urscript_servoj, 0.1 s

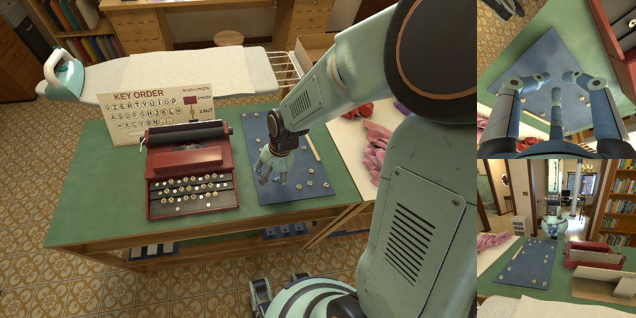R joints -7 15 128 -2 26 -14, 366 49 918, 5 1 -100, 92 39 5, 24, tips 0 -20 146, 17 10 146, -17 10 147. Torso joints 277. Base. Head -8 56. Camera 43 200 1515, 55 -8 -83, -14 -99 0
servoj([-0.1269, 0.2667, 2.2332, -0.0328, 0.4577, -0.2421])
rq_move(213)
set_thumb([0.000, -0.020, 0.146])
set_index([0.017, 0.010, 0.146])
set_middle([-0.017, 0.010, 0.147])
set_torso([0.277])
set_base([0.000, 0.000, 0.0000])
set_head([-0.1381, 0.9800])

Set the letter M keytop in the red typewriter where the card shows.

servoj([0.0348, 0.2652, 2.2388, 0.0036, 0.4694, -0.0591])
set_thumb([0.000, -0.019, 0.146])
set_index([0.017, 0.009, 0.146])
set_middle([-0.017, 0.010, 0.146])
set_base([0.000, 0.000, -0.0002])
set_head([-0.1379, 0.9781])
